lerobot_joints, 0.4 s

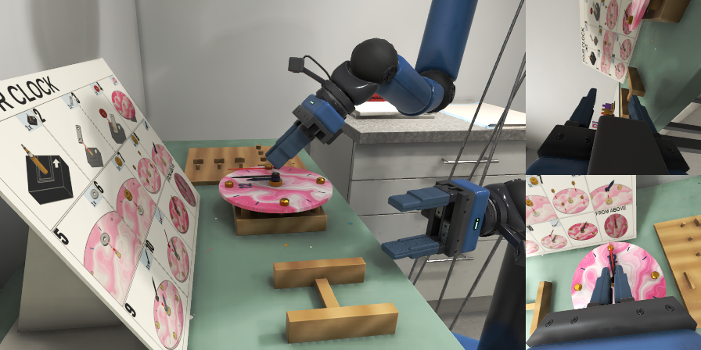R joints -45 8 103 -28 -76 -141, 514 78 957, 70 6 -71, 8 -100 0, 11. L joints -12 -39 104 -128 -36 44, 368 263 921, 96 28 0, 0 0 -100, 60. Torso joints 728. Base. Camera 574 682 1157, -6 -93 -36, -100 6 1
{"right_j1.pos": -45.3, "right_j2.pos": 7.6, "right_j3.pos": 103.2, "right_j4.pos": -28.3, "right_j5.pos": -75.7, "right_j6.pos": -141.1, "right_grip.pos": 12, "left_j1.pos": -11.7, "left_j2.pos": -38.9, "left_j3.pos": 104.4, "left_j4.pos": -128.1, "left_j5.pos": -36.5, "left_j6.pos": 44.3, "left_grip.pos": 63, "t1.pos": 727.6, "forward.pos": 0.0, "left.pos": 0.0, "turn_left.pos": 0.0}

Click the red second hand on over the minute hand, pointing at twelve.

{"right_j1.pos": -45.2, "right_j2.pos": 7.7, "right_j3.pos": 102.2, "right_j4.pos": -28.3, "right_j5.pos": -74.8, "right_j6.pos": -140.7, "right_grip.pos": 0, "left_j1.pos": -11.7, "left_j2.pos": -38.9, "left_j3.pos": 104.4, "left_j4.pos": -128.1, "left_j5.pos": -36.4, "left_j6.pos": 44.3, "left_grip.pos": 63, "t1.pos": 727.6, "forward.pos": 0.2, "left.pos": 0.1, "turn_left.pos": 0.0}
